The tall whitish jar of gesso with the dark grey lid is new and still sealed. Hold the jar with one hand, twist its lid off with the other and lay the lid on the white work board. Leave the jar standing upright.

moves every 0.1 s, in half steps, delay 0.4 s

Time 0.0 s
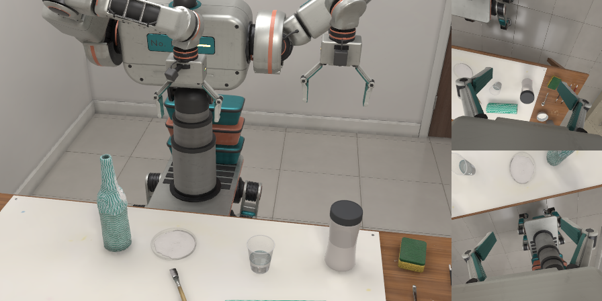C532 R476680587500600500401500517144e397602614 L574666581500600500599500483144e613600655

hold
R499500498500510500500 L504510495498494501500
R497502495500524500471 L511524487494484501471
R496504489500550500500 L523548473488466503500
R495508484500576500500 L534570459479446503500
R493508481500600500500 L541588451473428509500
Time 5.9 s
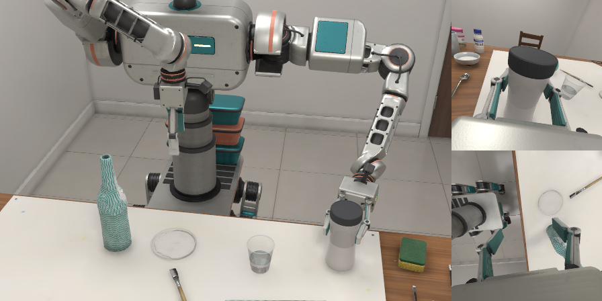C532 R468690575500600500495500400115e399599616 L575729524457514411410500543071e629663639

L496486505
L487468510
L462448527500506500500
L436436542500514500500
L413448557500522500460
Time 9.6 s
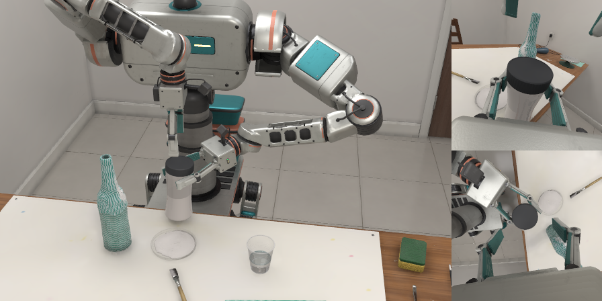C532 R467692575500600500495500400115e398600616 L465720574418517446445500584072e599685598

R494512497 L497516499
L499510503
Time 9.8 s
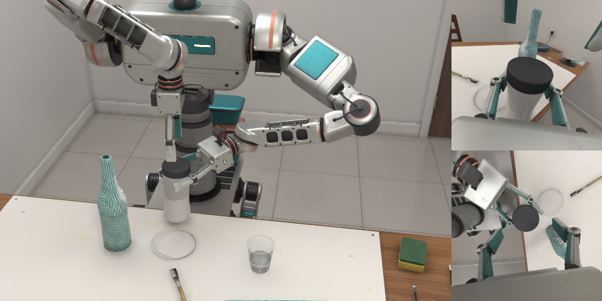C532 R465695574500600500495500400115e397601615 L462720572418520446445500583072e596684595

hold
hold
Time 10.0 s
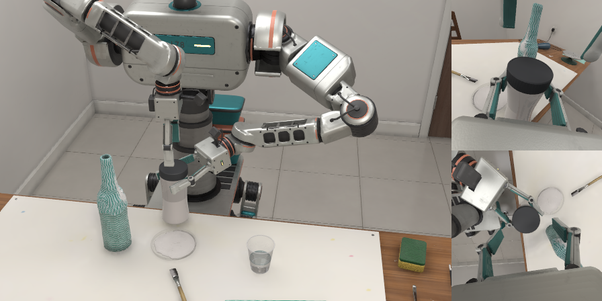C532 R464698573500600500495500400115e396603614 L461722572418522446445500584072e594684594

hold
L500498500500500500500
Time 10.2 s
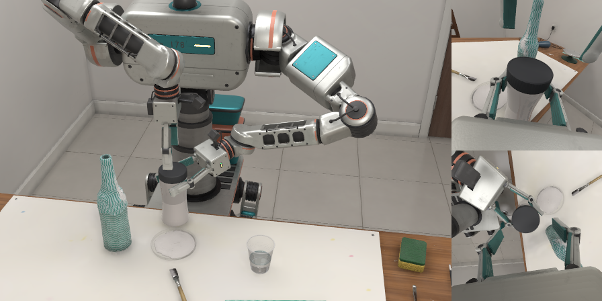C532 R463700573500600500495500400115e396603613 L461724572418523447446500584072e594684594

hold
hold
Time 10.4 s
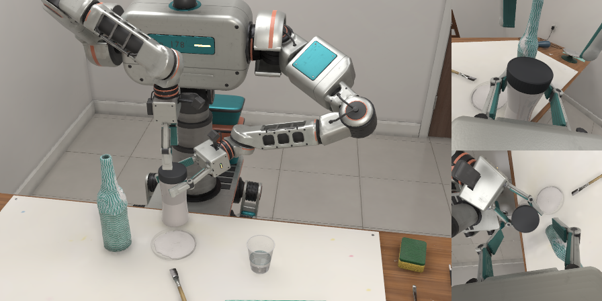C532 R463700573500600500495500400115e396603613 L460724572418523447446500584072e594684594

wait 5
L500500500500500500515
hold
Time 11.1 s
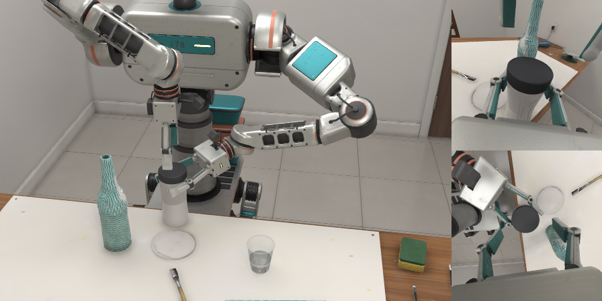C532 R463700573500600500495500400115e396603613 L460724572418523447446500584072e594684594

hold
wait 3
R500504500 L500504500
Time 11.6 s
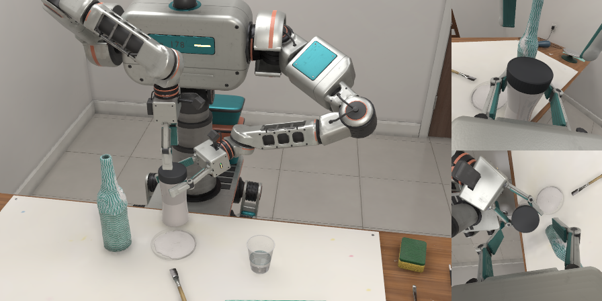C532 R463700573500600500495500400115e396603613 L460724572418523447446500584072e594684594

R500516500 L503516501497498506500
R500532500 L503526501494498510500
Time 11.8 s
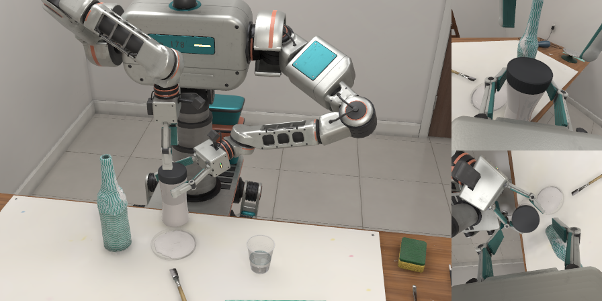C532 R463700573500600500495500400115e396603613 L460724572418523447446500584087e594684594

R501552502 L505532501493500511500
R501562502 L504526500494500510500
R501560502 L503518501
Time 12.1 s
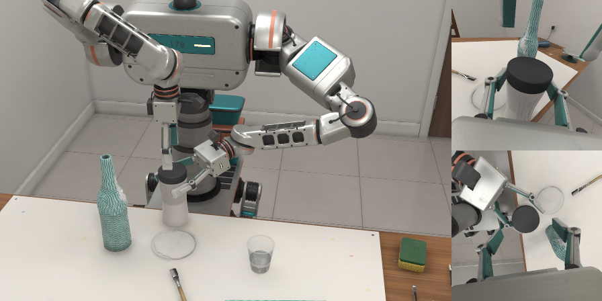C532 R463700573500600500495500400115e396603613 L460724572418523447446500584087e594684594

R500546500 L501510502498500504500
R500526500
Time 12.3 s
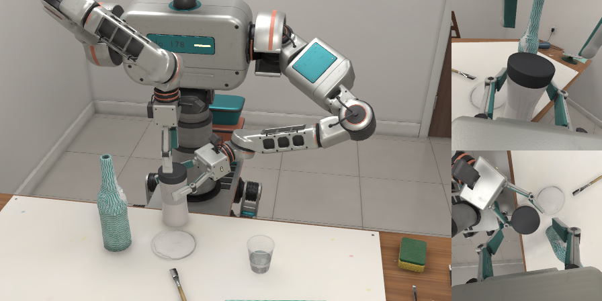C532 R463703573500600500495500400115e396604612 L461727572418519446445500584087e594688595

hold
hold
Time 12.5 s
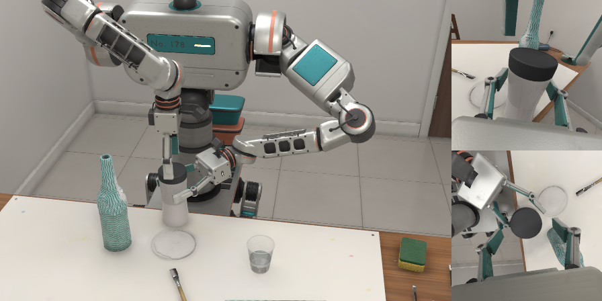C532 R463709573500600500495500400115e397607611 L461729572417516446445500584087e595691598

R500502500500500500460 L500498500500500500460
R500500500500500500460 L500500500500500500460
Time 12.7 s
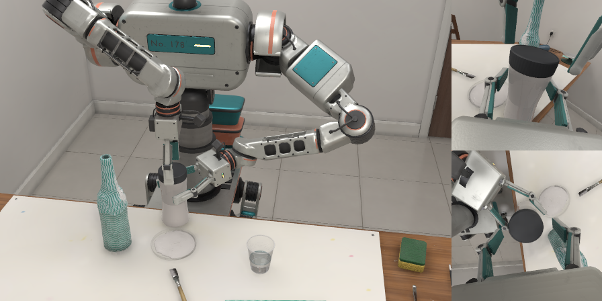C532 R463713573500600500495500400115e397609609 L461730572417515446445500584087e595693598

R500500500500500500460 L500500500500500500460
R500500500500500500460 L500500500500500500460
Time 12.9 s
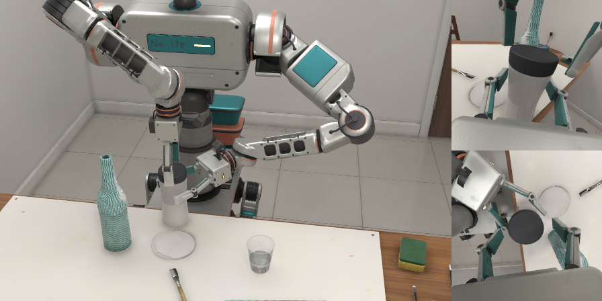C532 R463714573500600500495500400115e397610609 L461730572417514446445500584087e595693599

R499500498500500500460 L500500500500500500490
R499500498500500500490 L500500500500500500490
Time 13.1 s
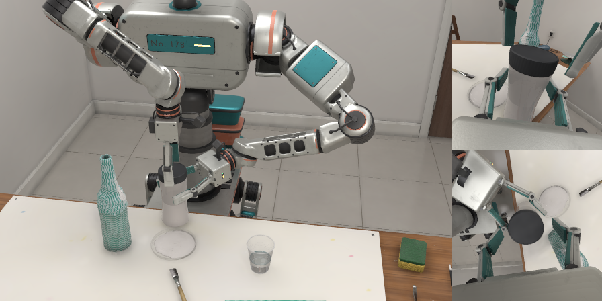C532 R463714573500600500495500400112e397610609 L461730572417514446445500584082e595693599

R499500498500500500490 L500500500500500500490
R500500500500500500490
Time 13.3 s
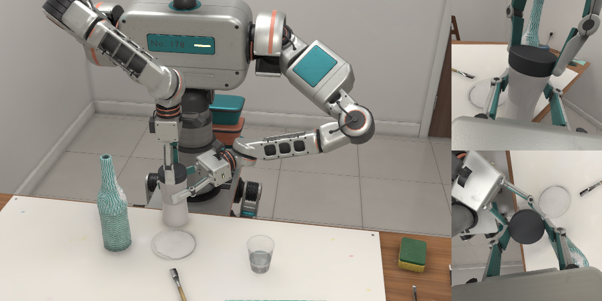C532 R463714574500600500495500400079e397610609 L461730572417514446445500584071e595693599

hold
hold
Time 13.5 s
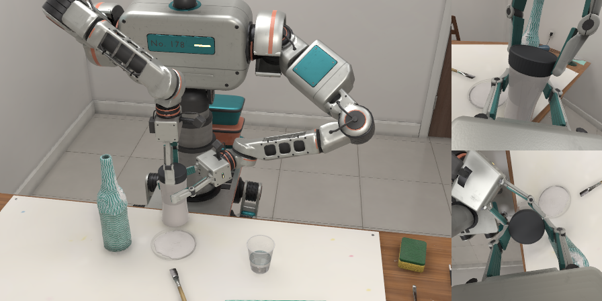C532 R463714573500600500495500400079e397610609 L461730572417514446445500584070e595693599

hold
hold
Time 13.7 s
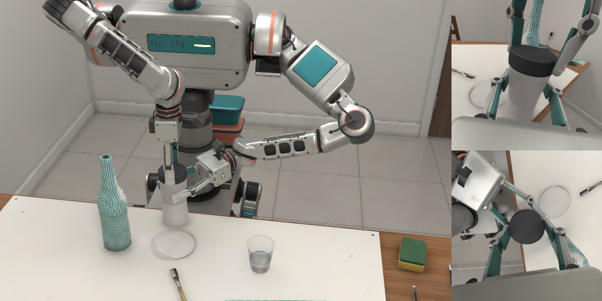C532 R463714573500600500495500400078e397610609 L461730572417514446445500584070e595693599

R499500498500482500500
R499500498500460500500
R500500500500428500500
R500500500500404500500
R500500500500384500500
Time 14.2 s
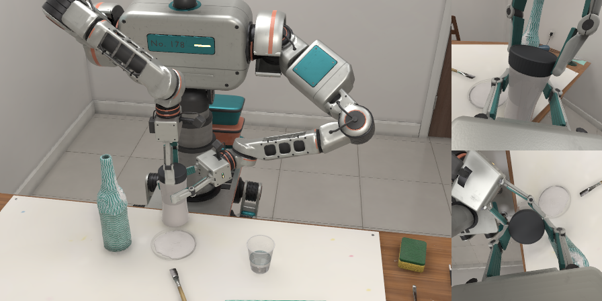C532 R463714573500600500495500400078e397610609 L461730572417514446445500584070e595693599

R500500500500376500500
R500500500500372500500
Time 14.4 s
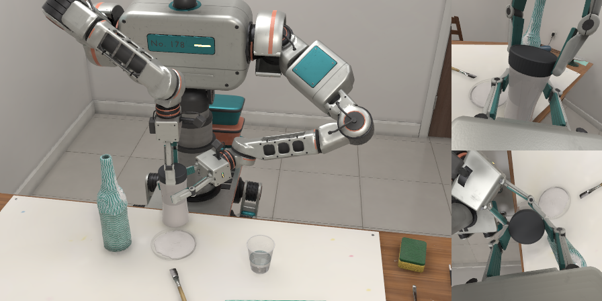C532 R463714573500600500501500400078e397610609 L461730572419514443443500582070e594694599

R500500500500374500500
R500500500500374500500
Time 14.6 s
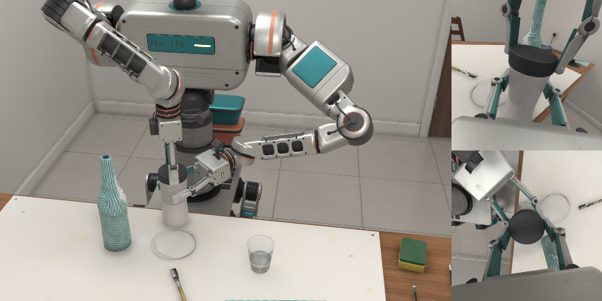C532 R463714573500600500526500404078e396611608 L461730572419514443443500582070e594694599

R499500498500374500500
R500500500500374500500
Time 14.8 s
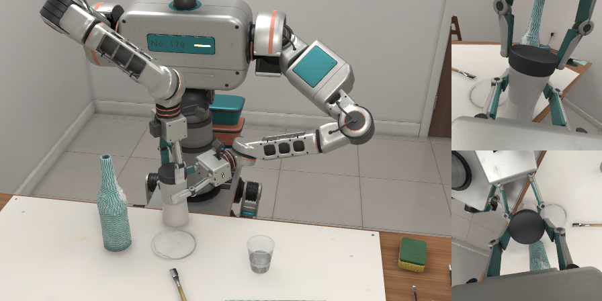C532 R464714573500600500560500420078e395612607 L461730572417514445445500583070e595693599

R499500498500374500500
R497500499500374500500
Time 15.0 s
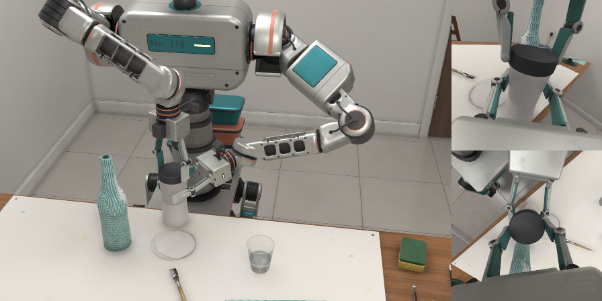C532 R464714573500600500585500448078e394614607 L461730572417514446445500584070e595693599

R497500499500374500500
R500498500500374500500
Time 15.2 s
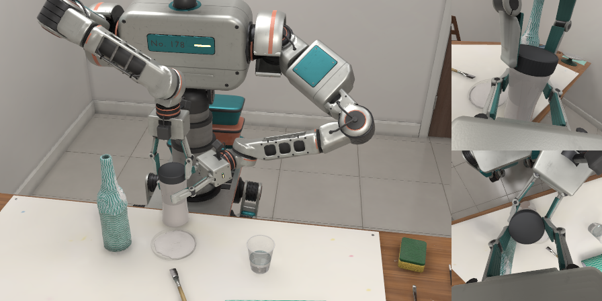C532 R464714573500600500599500484078e393615606 L461730572417514446445500584070e595693599

R500498500500374500500
R500498500500374500500
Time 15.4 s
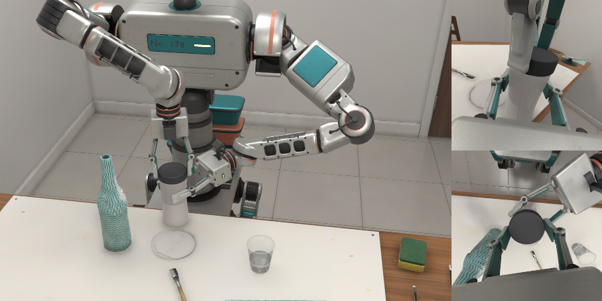C532 R464713573500600500598500522078e393616606 L461730572417514446445500584070e595693599

R500496500500372500500
R499496498500374500500e500500500
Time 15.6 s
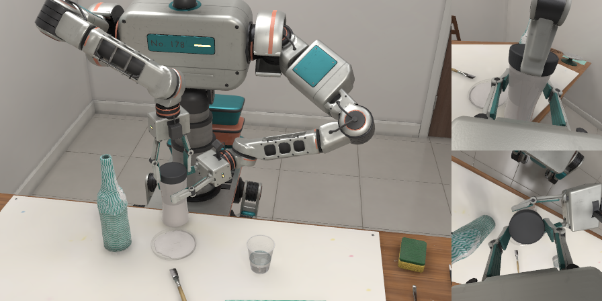C532 R464713573500600500582500557078e392617605 L461730572417515446445500584070e595693599

R499496498500374500500
R500494500500374500500
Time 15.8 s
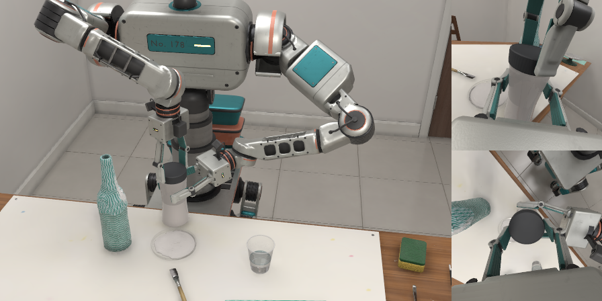C532 R464713573500600500555500583078e392617605 L461730572417514446445500584070e595693599

R500494500498374501500
R500494500500374500500
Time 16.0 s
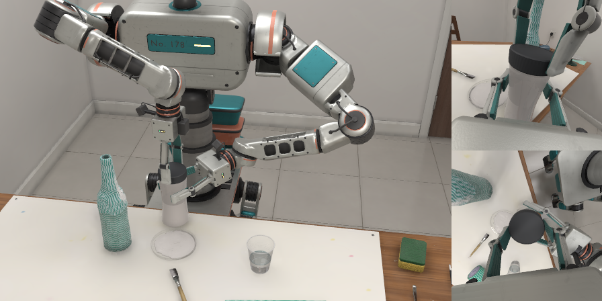C532 R464713573500600500520500598078e391618605 L461730572417514446445500584070e595693599

R500494500500374500500
R499492498500372500500
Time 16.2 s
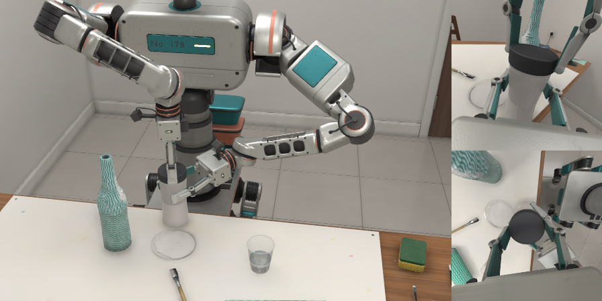C532 R464713573500600500482500598078e391618605 L461730572417515446445500584070e595693599

R499492498500372500500
R500492500500374500500
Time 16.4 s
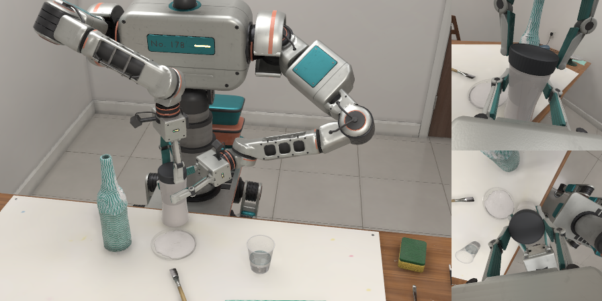C532 R463713573500600500446500584078e391619605 L461730572417514446445500584070e595693599

R500492500500376500500
R500494500498390501500
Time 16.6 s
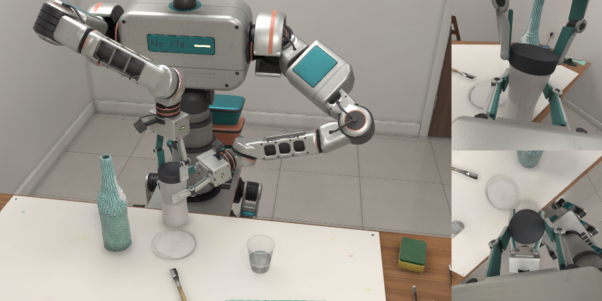C532 R464713573500600500425500566078e390619604 L461730572417514446445500584070e595693599

R500500500500408500500
R500502500500442500500
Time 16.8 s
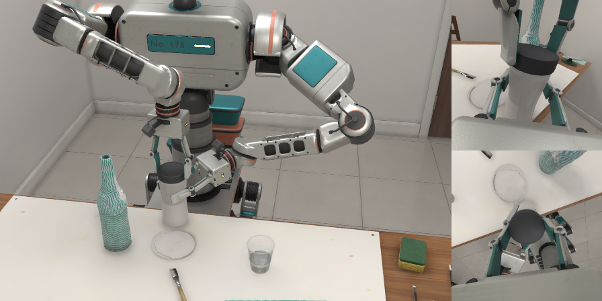C532 R463713573500600500403500523078e390620604 L461730572417514446445500584070e595693598

hold
hold
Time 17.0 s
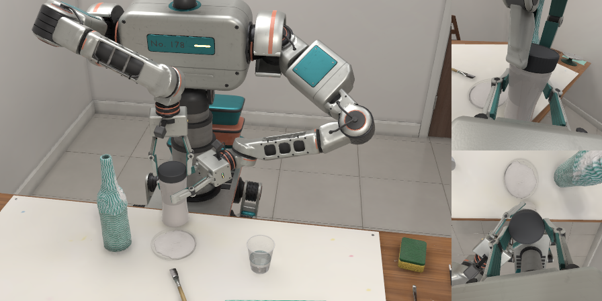C532 R463712573500600500401500485078e390620604 L461730572417514446445500584070e595693599

hold
hold
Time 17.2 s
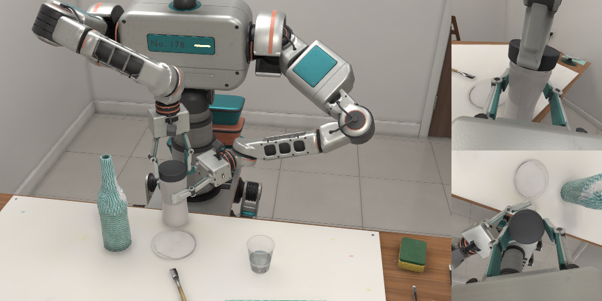C532 R463712573500600500410500456078e390620604 L461730572417514446445500584070e595693599

R498484501
R494466501
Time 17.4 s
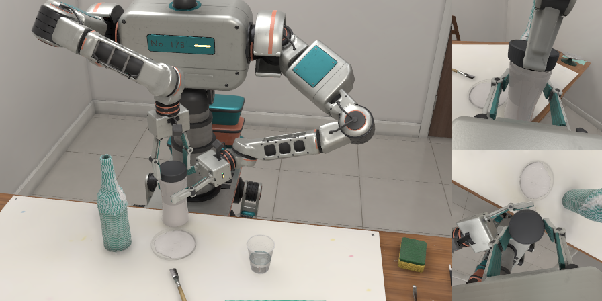C532 R463712573500600500416500446078e389620604 L461730572417514446445500584070e595693599

R469448502500502500500
R439444503500506500500
R406454501500510500500e422462536
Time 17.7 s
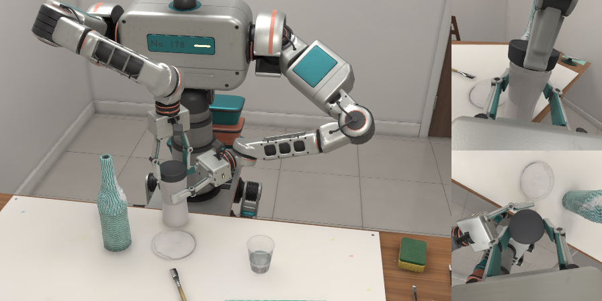C532 R463712573500600500416500446078e389620604 L461730572417514446445500584070e595693599

R384470503500514500500 L500498500
R372492503501516502500 L506488499
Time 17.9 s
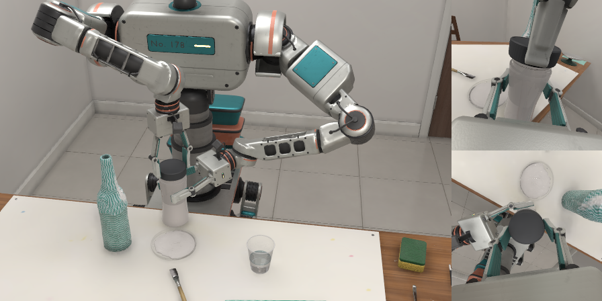C532 R463710573500600500416500446078e389619605 L461730572417514446445500584070e595693599

R370508504501516502500 L519474496
R373522504503516501500 L542460489500496500500
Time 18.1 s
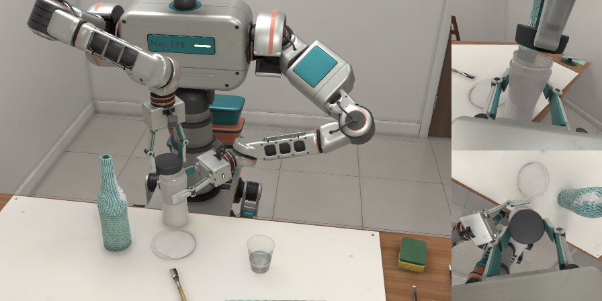C532 R459704573500600499415500447078e385616607 L461730572417514446445500584070e595693599

R376532505501516502500 L569456483500492500500
R379546503501516502500 L597458476500486500500
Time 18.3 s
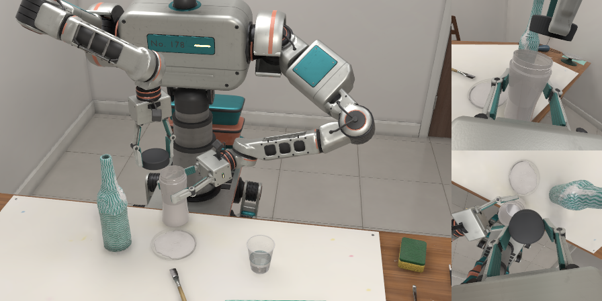C532 R449701573501600499413500450078e376613611 L461730572417514446445500584070e595693599

R386560503501516502500 L615464468498484501500e586442568
R398576504501516502500 L627472463498482501500e586440580
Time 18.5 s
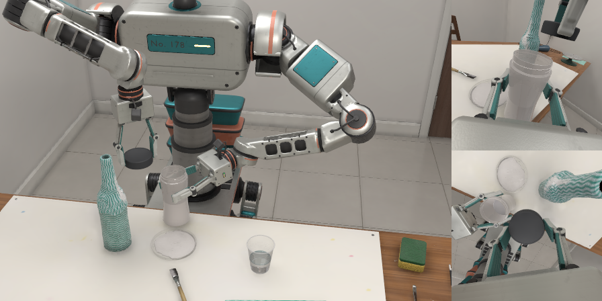C532 R438701574501600499411500455078e367612614 L463729572417515446445500584070e596692599

R411590503501514502500 L629478460498482501500
R429606502499512503500 L630482457500480500500
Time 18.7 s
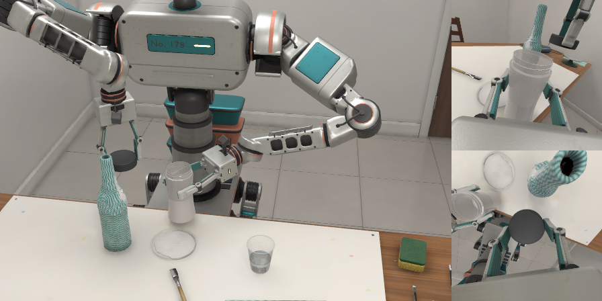C532 R427704574501600500409501459078e358614618 L468725570418515444444500583070e601688602

R447616501498510501500 L631486454500480500500
R466624501e490562483 L631490452500480500500
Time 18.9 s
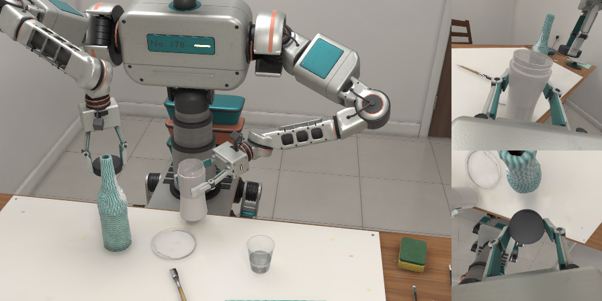C532 R419707574501600500407501462078e351617621 L475722569420515441441500580070e609683607

R480622502 L629492448498480501500
R489608502 L629496448500480500500
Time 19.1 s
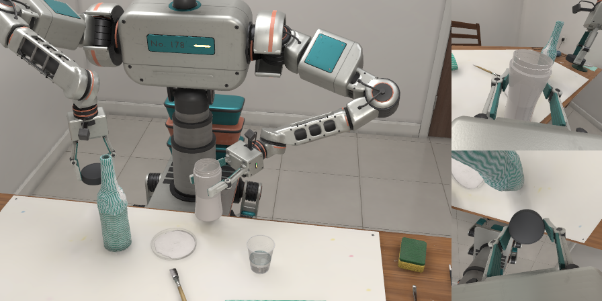C532 R408716574501600500405501468078e346621623 L489720565424515436436500577070e616678615

R496590500 L628498446500478500500
R497564499 L629498444500480500500
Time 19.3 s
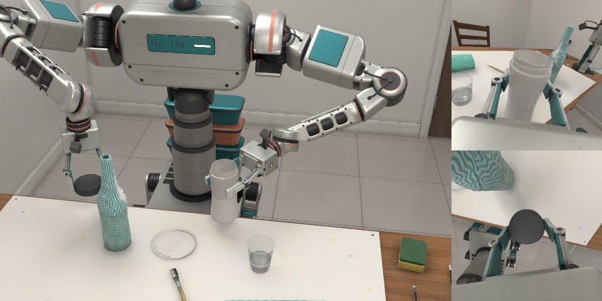C532 R403726574500600500404500471078e343626622 L500718561428515432431500573070e622673623

R501546502500500500500 L628500442500480500500
R501524502 L626504438500480500500
